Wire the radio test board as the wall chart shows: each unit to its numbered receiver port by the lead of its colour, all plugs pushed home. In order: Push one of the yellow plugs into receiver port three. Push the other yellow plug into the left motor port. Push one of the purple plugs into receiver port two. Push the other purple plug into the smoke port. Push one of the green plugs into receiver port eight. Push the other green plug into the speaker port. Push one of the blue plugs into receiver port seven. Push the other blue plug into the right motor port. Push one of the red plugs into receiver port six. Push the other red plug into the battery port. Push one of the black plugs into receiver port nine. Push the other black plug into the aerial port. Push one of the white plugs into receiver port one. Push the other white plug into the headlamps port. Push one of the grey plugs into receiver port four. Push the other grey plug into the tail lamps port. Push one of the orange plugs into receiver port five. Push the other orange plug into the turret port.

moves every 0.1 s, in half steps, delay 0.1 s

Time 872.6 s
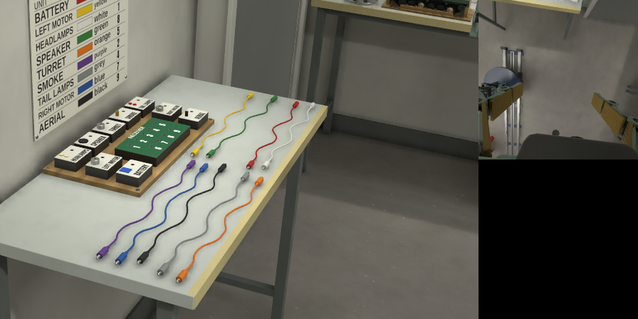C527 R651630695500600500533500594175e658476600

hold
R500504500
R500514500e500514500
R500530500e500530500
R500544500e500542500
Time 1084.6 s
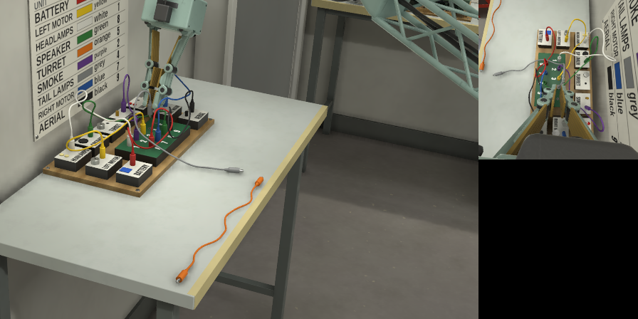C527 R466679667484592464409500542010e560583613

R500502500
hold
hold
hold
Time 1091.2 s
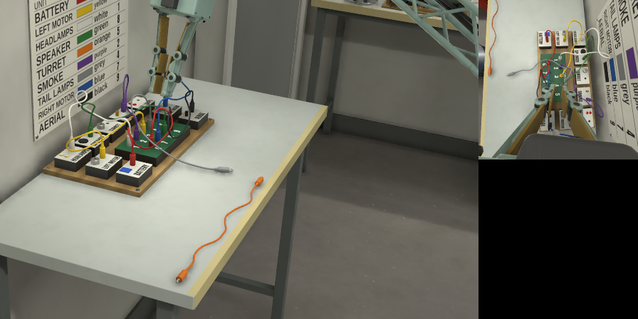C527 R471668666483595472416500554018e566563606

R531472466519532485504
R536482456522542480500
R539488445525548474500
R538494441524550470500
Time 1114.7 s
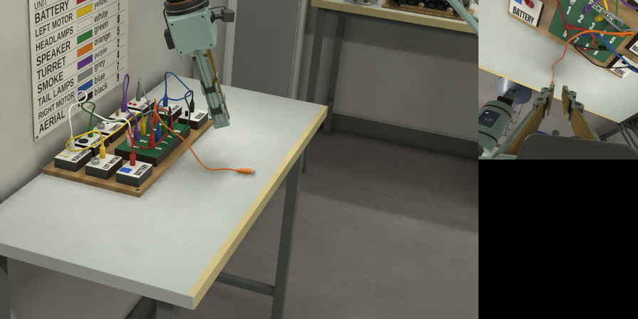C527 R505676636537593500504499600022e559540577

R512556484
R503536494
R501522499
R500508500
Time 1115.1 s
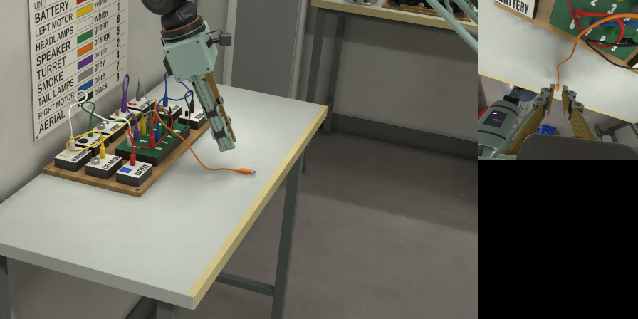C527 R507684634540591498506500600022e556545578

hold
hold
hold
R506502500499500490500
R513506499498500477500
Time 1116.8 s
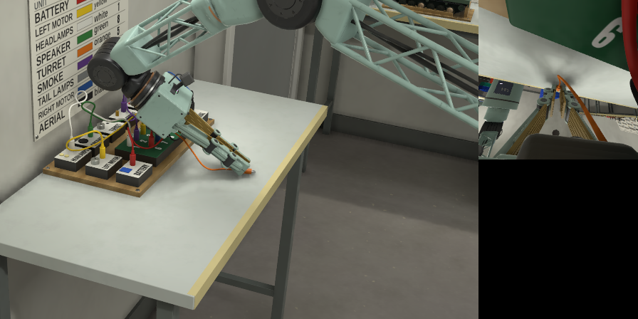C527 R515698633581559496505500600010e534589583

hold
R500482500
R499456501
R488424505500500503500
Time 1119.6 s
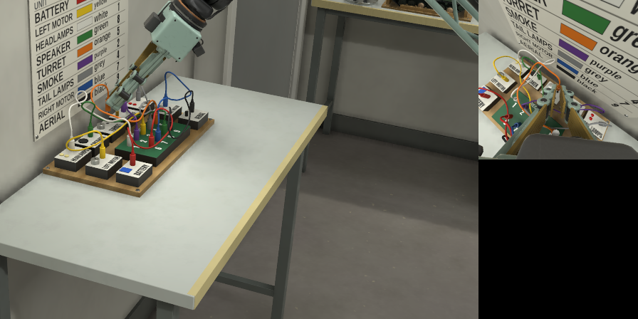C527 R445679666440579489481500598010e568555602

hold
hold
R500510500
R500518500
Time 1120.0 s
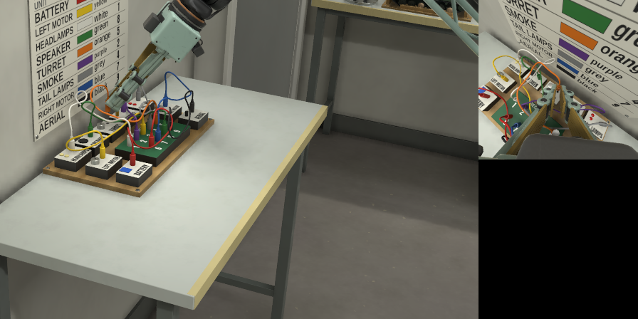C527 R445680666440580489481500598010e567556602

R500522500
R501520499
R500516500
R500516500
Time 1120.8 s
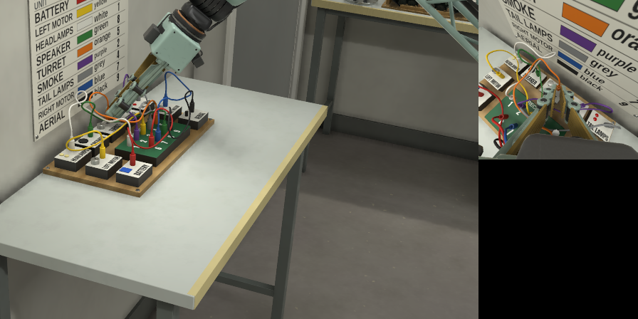C527 R445686666440579489481500598010e566559604

R500522500
R500524500
R499520499
R501514499
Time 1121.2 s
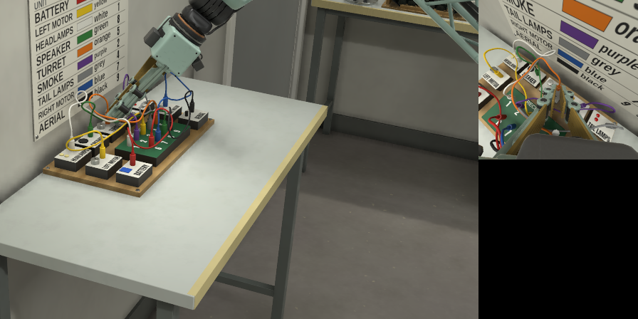C527 R444688667439579489481500598010e566560604

R501506499
R501500499
R501498499
hold
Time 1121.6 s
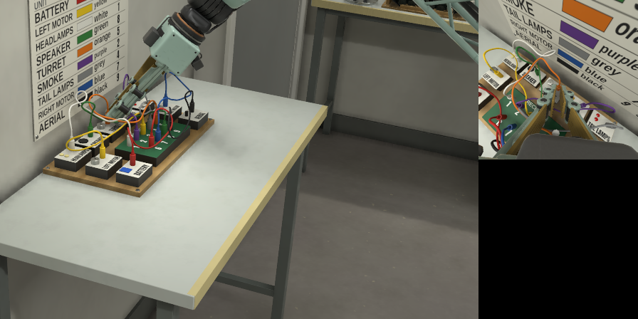C527 R444688667440580489481500598010e566559604

R501498499
hold
R501498499500500500510
R501498499500500500508
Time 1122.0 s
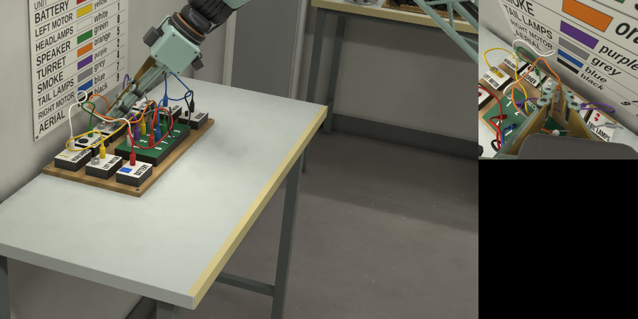C527 R445688666440579489482500598010e566559604

hold
hold
R501496501
R511484503
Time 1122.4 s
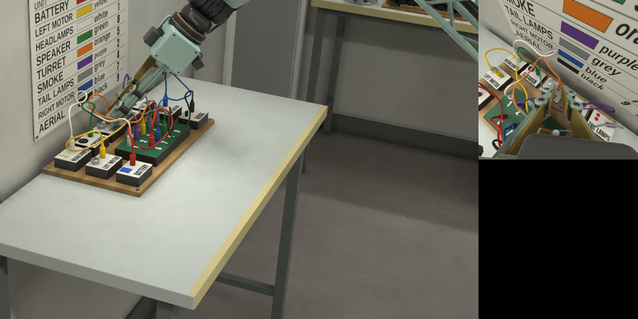C527 R445687666440579489482500598018e566559604

R522466504
R536442507
R549428509
R559414511
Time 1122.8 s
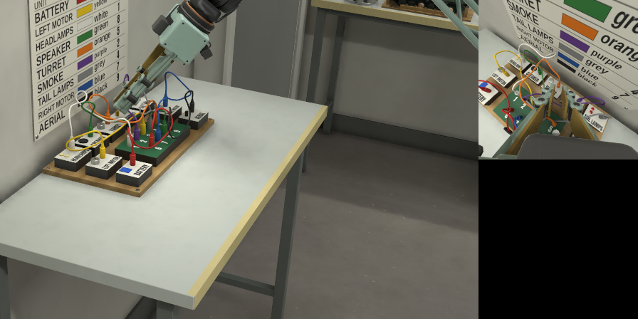C527 R450679668440579489482499598018e570553603

R565404512499498499504
R567400512
R570402512499498496540
R572404511499498493540
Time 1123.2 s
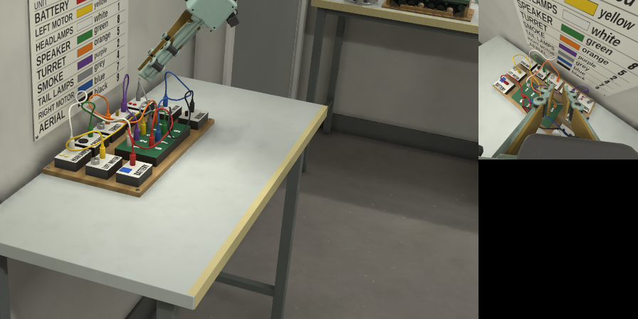C527 R464658670439579490482499598025e582538600

R573410509499498487540
R571436503501498480540
R564466499503498473540
R551488497503500473533
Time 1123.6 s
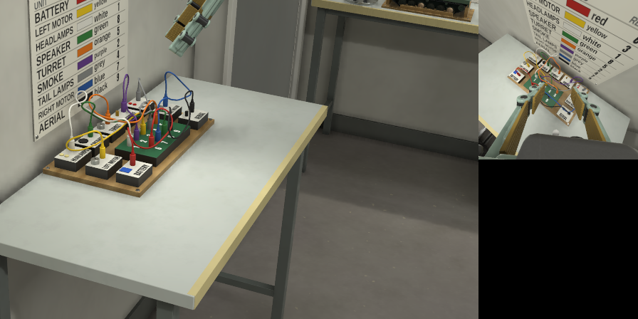C527 R481642671448585491482499598088e593524594

R540496496503500476500
R527502497
R514502498500498492500
hold
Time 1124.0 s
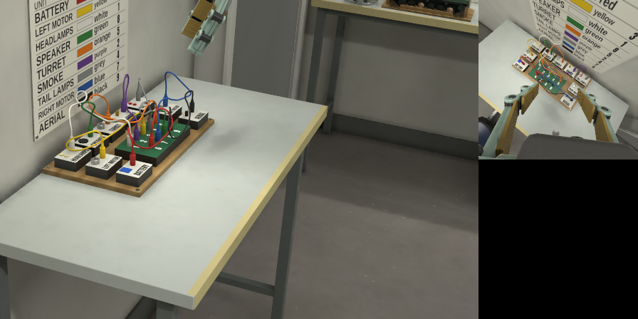C527 R487641671457590492482500598107e593522592

R501500499
hold
hold
hold
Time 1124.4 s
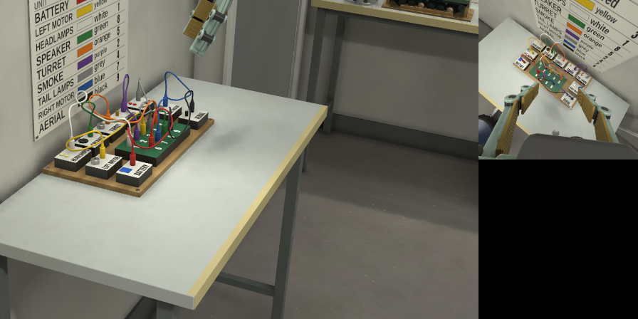C527 R488641671458591492481500598107e593523592

hold
hold
hold
hold
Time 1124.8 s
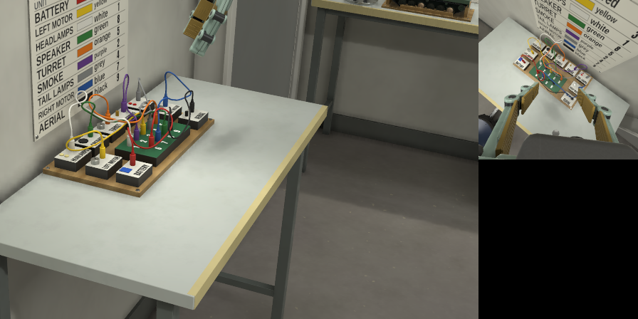C527 R487641671458591492481500598107e593523592

hold
hold
hold
hold
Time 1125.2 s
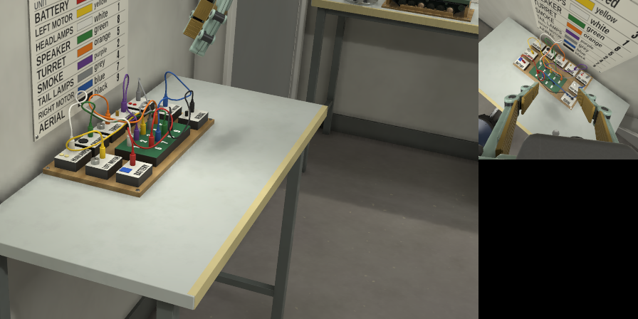C527 R487641671458591492481500598107e593523592

done
